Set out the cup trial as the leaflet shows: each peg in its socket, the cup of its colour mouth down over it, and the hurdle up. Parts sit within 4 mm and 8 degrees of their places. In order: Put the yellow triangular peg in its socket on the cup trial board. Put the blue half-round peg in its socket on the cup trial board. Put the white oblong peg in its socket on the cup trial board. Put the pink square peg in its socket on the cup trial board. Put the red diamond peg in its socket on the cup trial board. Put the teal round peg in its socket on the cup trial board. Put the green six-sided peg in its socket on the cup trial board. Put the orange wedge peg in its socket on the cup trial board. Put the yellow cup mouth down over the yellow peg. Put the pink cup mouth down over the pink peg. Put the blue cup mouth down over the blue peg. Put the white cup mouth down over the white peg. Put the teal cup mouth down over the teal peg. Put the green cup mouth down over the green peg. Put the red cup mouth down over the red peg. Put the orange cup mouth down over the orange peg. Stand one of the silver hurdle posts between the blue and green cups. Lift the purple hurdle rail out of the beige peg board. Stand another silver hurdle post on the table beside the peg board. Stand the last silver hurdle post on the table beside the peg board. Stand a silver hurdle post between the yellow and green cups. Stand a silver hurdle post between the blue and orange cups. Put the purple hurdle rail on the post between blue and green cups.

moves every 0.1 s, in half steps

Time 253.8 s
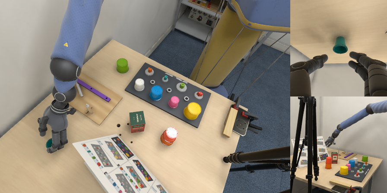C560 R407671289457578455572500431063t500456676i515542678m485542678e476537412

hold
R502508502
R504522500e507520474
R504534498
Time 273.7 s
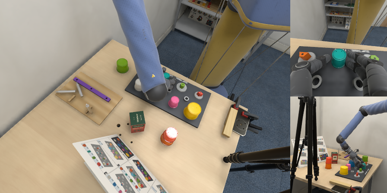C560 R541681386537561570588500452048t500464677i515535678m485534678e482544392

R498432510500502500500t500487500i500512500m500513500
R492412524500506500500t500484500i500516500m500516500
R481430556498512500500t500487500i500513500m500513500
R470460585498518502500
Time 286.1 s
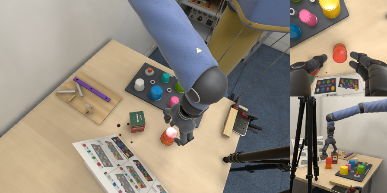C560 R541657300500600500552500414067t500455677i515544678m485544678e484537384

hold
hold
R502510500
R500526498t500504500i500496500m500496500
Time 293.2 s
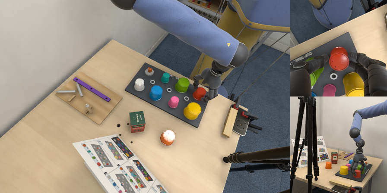C560 R590679363500600501552500415059t500458676i515540678m485540678e490557375

R502464498t500496500i500505500m500505500
R490440484502494498500t500494500i500507500m500507500
R473426465504488496500m500506500
R451444439506478494500
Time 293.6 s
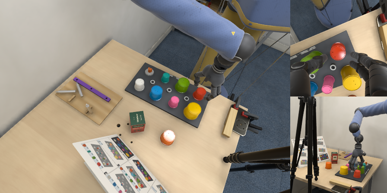C560 R587668359502600502556500417069t500454676i515545678m485545678e487549380

R432470413506468492500e475452555
R422486400508466492500e483464536
R420492396508466492500
R422496398508464492500
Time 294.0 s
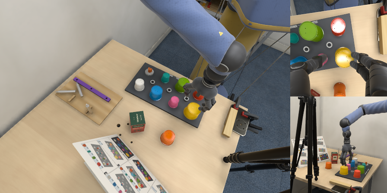C560 R571664338507599509575501434071t500453676i515546678m485546678e483541387

R424494399508464494500
R422494400508464496500
R424496401508466496500e521492448
R426500403508466498500e529494433
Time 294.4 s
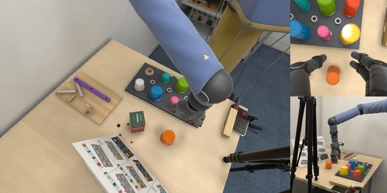C560 R553663316509598519590499457071t500453676i515546678m485546678e486540380

R432506411508468500500e535496425
R451518435506476500500e533486433
R467522457504484502500e531476441
R484520480e521486462
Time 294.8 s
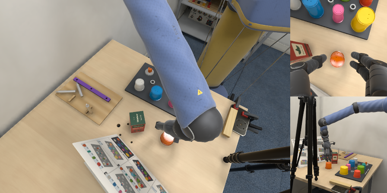C560 R541667300508596526597499475071t500453676i515546678m485546678e493536365

R496516494e512494482
R500508502498498502500e506494492
Re502502498
hold
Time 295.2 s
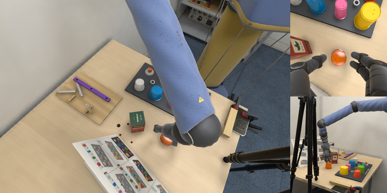C560 R540670299506596526597500476071t500453676i515546678m485546678e494535363

hold
R502496502
hold
hold
R500512500
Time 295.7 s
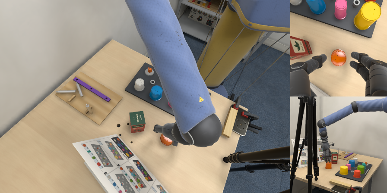C560 R540670299506597526597500476071t500453676i515546678m485546678e494535363

R500530498t500504500i500496500m500496500
R500542498t500505500i500495500m500495500
R498544498t500505500
R500534500t500505500i500495500m500495500
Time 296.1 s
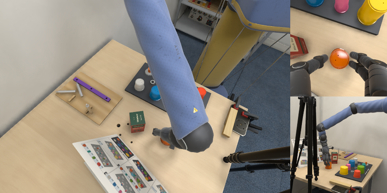C560 R540680299506596526597500476062t500457676i515542678m485542678e496540360

R502520502t500505500i500495500m500495500e506508494
R502506502t500505500m500495500
Rt500505500i500496500m500495500
Rt500500501i500496500m500500501
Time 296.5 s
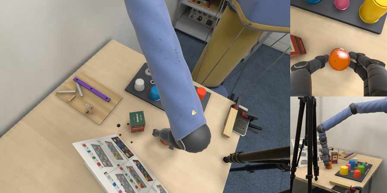C560 R540682299506596526597500476054t500461677i515538678m485538678e496540359

Rt500501500i500500501
Rt500504499i500498500m500497499
Rt500508498i500496499m500494498
Rt500510497i500493498m500492498
R502486502t500509498m500493499
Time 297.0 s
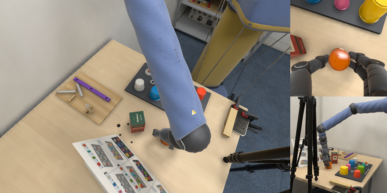C560 R540682299506596526597500476052t500463676i515537678m485537678e496540360

R502470506t500509498m500493499
R498442524i500494499
R493422546500498500500
R486428578500494500500e459472571
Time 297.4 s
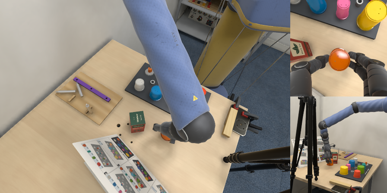C560 R539671304506597525597500477052t500463676i515537678m485537678e492536367

R480444602500492500500
R476460616502492498500
R476472622504492498500e460494603
R478478620502492500500e466492607
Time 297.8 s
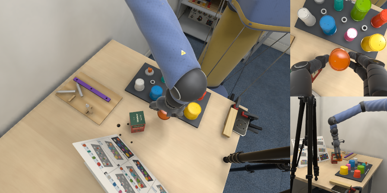C560 R534662328505597525599500483052t500463676i515537678m485537678e481532390

R476482622502490500500
R476484624504490498500
R476484624502492498500
R478484622502492500500
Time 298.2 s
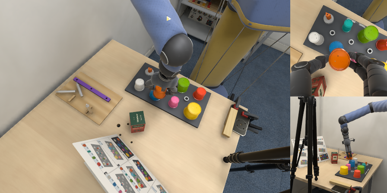C560 R528658355503597525599499490052t500463676i515537678m485537678e475533418

R480484616502492500500
R486488586502494500500
R491494554502496500500
R493496538
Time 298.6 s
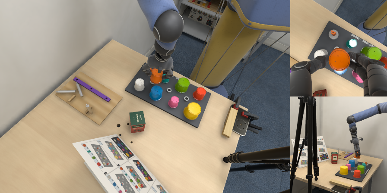C560 R524656374502597525600499495052t500463676i515537678m485537678e474534439

R491498556502496500500
R484502592502492500500
R480518610500492500500
R482544604500494500500
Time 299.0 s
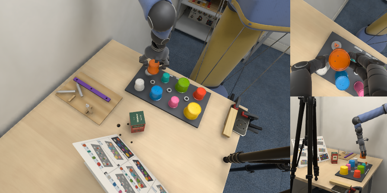C560 R520658393501597526600499499052t500463676i515537678m485537678e476533458

R487562570502496500500
R495566532
R498552506
R500532500
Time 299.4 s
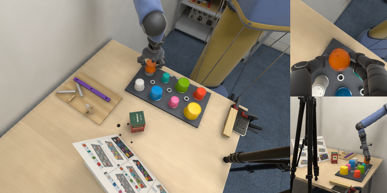C560 R518672402501596527600499501052t500463676i515537678m485537678e476532459

R502516502
hold
hold
R502496500498500500500
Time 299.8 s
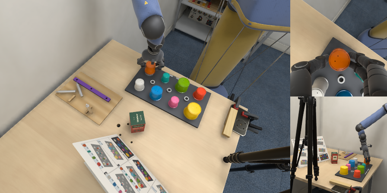C560 R518674402501596527600499501052t500463676i515537678m485537678e476532458

hold
hold
hold
hold
R502500500
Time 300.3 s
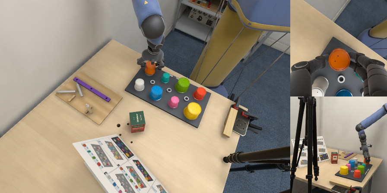C560 R518675402501596527600499501052t500463676i515537678m485537678e476532458

R500504498500500502500
R498506496
R500506498
R502508500
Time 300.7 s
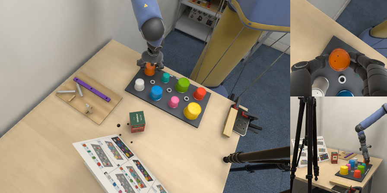C560 R518677401500596527600499501052t500463676i515537678m485537678e476532456

R502508502
R502508504
R502508502
R502508502
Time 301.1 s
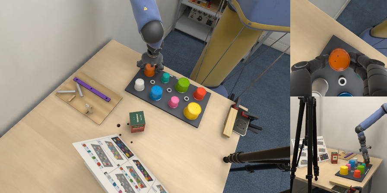C560 R518679401500596527600499501052t500463676i515537678m485537678e475533454

R502508502
R502496502
hold
R502498500
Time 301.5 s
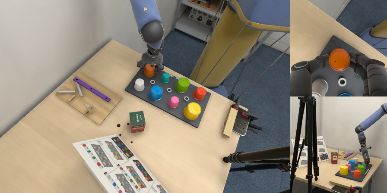C560 R518679401500596527600499501051t500463676i515537678m485537678e475533454

hold
hold
hold
R502496500t500507499m500494500
R502494500t500503500i500497500m500498500
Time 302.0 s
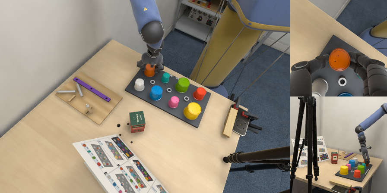C560 R518679401500596527600500501052t500463676i515537678m485537678e475533453

Rt500499500i500501500m500501500
Rt500498500i500502500m500502500
Rt500497500i500503500m500503500
Rt500496500i500504500m500504500
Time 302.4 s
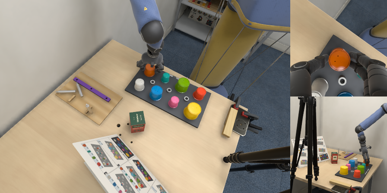C560 R518679401500596527600500501057t500460676i515539678m485540678e475533454

Rt500495500i500504500m500504500
hold
Rm500501500
hold
hold
